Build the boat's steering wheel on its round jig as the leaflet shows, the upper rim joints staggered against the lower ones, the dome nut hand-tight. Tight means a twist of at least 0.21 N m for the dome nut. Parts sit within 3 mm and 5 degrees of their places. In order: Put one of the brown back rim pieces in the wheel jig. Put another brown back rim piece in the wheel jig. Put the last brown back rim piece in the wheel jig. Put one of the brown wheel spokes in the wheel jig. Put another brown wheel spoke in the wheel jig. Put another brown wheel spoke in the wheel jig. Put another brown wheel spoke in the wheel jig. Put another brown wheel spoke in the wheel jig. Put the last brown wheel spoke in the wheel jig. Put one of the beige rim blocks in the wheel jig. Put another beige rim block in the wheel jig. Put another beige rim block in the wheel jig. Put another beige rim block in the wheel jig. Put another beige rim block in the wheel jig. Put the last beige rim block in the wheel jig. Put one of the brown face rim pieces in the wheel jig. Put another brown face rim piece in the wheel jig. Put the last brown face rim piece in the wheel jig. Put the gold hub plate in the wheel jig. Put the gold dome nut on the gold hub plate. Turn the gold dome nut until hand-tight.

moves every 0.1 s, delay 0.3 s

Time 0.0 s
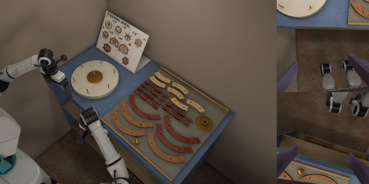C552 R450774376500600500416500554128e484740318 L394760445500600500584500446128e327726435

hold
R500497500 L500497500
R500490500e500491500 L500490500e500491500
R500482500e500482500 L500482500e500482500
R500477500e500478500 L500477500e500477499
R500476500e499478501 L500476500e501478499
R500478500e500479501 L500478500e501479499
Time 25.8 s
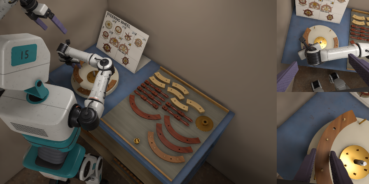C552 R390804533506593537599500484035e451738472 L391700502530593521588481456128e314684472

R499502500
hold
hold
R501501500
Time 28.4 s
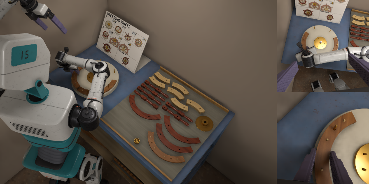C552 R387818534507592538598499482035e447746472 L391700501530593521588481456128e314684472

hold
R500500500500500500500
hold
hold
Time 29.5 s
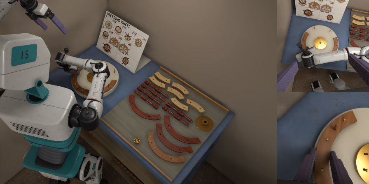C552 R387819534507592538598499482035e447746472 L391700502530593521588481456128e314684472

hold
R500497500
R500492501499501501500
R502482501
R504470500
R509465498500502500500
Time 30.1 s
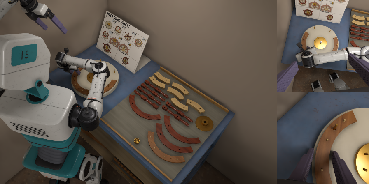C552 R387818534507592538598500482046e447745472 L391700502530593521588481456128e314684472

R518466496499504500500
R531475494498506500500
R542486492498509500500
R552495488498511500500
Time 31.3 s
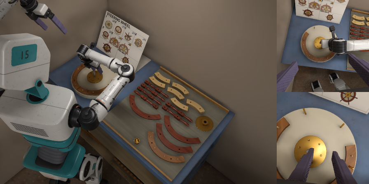C552 R437800518516595527584501446046e490736454 L391700502531593521588481456128e314684472

R554501458497516502500
R552500456497517502500
R549501454497518502500
R547501452497518502500
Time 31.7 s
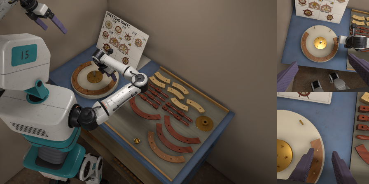C552 R462800502519596519569501428046e507737435 L391700502531593521588481456128e314684472

R545500450498518502500
R543500448498519503500
R541501446498520503500
R538501445498520503500
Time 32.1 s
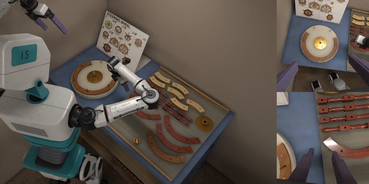C552 R483800481519597512548501412046e517739411 L391700502531593520588481456128e314684472

R536501444498521504500
R534501443498522504500
R533500442498522504500e482512441
R531500441499522504500
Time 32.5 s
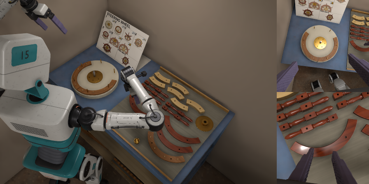C552 R501801457516599505520501402046e517743382 L391700502531593520588481456128e314684472

R529501442500523504500
R527502440500524504500e469499449
R525503439500524504500e465488450
R522508440501523503500e462493456
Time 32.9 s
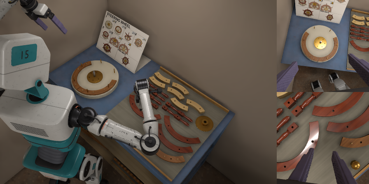C552 R515801432510599499486501401046e507749356 L391700502530593521588481456128e314684472

R519515443501522503500e463502463
R514521450501520503500e469505474
R510524458501517502500e474505481
R507520470501512501500e480503486
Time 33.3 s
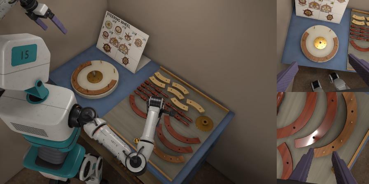C552 R525804405503600499452501412046e491747336 L391700502530593521588481456128e314684472

R504513481500507500500e488502492
R502506491499503500500e495503497
R500503497e498500498
R500501500e499500499
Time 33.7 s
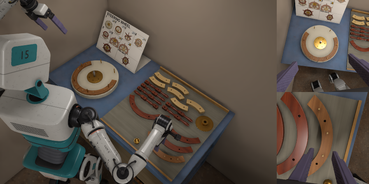C552 R529813389500600501433500425046e482748330 L391700502531593521588481456128e314684472

R500499500500500500500e500501500
hold
hold
R500500500
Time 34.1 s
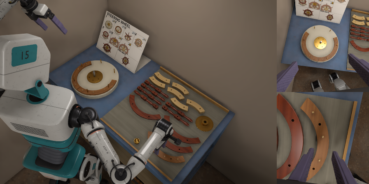C552 R529814388500600500432500426046e482749329 L391700502530593521588481456128e314684472

R500504500
R500508500
R500513500
R500519500
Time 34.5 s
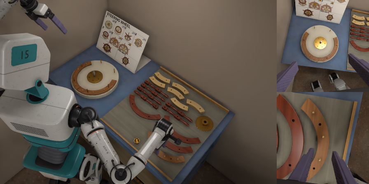C552 R529814387500600500432500427046e482749329 L391700502530593521588481456128e314684472

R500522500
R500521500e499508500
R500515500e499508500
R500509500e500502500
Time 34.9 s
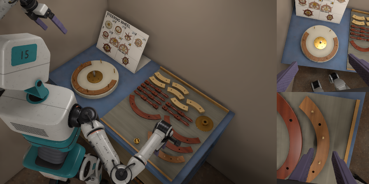C552 R529821387500600500432500427046e482750329 L391700502530593521588481456128e314684472

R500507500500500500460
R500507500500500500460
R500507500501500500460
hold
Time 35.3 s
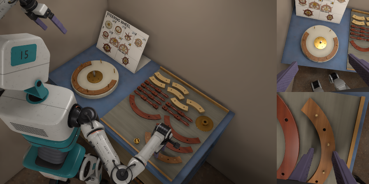C552 R529825387500600500432500426046e482751330 L391700502531593521588481456128e314684472

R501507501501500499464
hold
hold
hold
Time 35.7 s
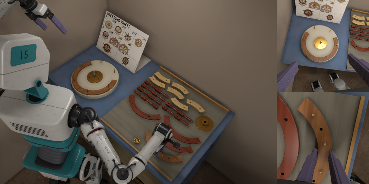C552 R530825388500600500432500426005e482751330 L391700502531593521588481456128e314684472

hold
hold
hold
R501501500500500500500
